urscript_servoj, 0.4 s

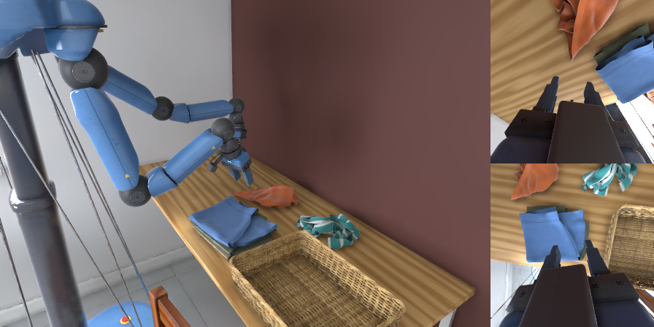R joints 6 7 119 11 -103 -22, 525 -223 288, 39 15 -91, 34 -94 0, 50. L joints -8 47 46 0 -94 -27, 684 131 231, 0 0 -100, -57 -82 0, 51. Torso joints 809. Base. Camera 12 -1162 805, 45 80 -39, 87 -49 0
servoj([0.1118, 0.1164, 2.0730, 0.1950, -1.7925, -0.3789]) # right
rq_move(120) # right
servoj([-0.1395, 0.8224, 0.8074, -0.0009, -1.6325, -0.4673]) # left
rq_move(116) # left
set_torso([0.809])
set_base([0.000, 0.000, 0.0000])

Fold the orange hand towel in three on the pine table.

servoj([0.1118, 0.1214, 2.0753, 0.1953, -1.7994, -0.3775]) # right
servoj([-0.1395, 0.8238, 0.8146, -0.0009, -1.6410, -0.4673]) # left
set_torso([0.765])
set_base([0.000, 0.000, -0.0003])
